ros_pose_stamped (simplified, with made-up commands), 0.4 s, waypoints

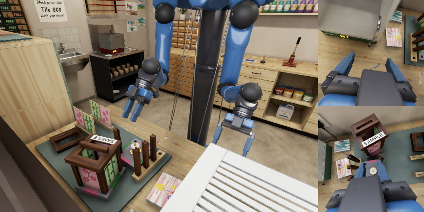R 607 -2 227, 64 1 -76, 0 -100 0, 35. L 465 356 159, 64 0 -77, 0 -100 0, 94. Base. Camera 979 434 590, -69 -53 -49, -61 79 0
right_pose: {position: {x: 0.6068, y: -0.0018, z: 0.2275}, orientation: {x: -0.939, y: -0.002, z: -0.343, w: 0.002}}
right_gripper: {position: 0.0352}
left_pose: {position: {x: 0.4653, y: 0.3558, z: 0.1589}, orientation: {x: 0.940, y: 0.000, z: 0.342, w: 0.000}}
left_gripper: {position: 0.0940}
base: {forward: 0.0000, left: 0.0000, turn_left: 0.000}

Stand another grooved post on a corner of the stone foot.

right_pose: {position: {x: 0.5803, y: 0.0772, z: 0.2309}, orientation: {x: -0.939, y: 0.002, z: -0.343, w: 0.001}}
left_pose: {position: {x: 0.4654, y: 0.3561, z: 0.1587}, orientation: {x: 0.940, y: 0.000, z: 0.342, w: 0.001}}
